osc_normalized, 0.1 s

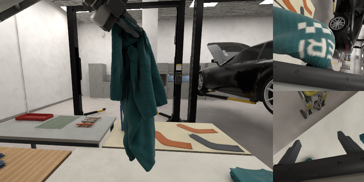R 305 -297 1349, -19 34 -92, 34 90 26, 93. L 525 69 1545, 67 -60 -44, 5 -55 83, 7. Base. Head 8 8. Camera 132 13 1416, 98 14 -14, 14 -99 0

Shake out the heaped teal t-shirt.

[0.029, 0.032, -0.012, 0.058, 0.047, -0.060, -0.64, -0.005, -0.006, -0.028, -0.002, 0.057, 0.047, 0.90, 0.000, 0.000, 0.000, 0.000, 0.000]
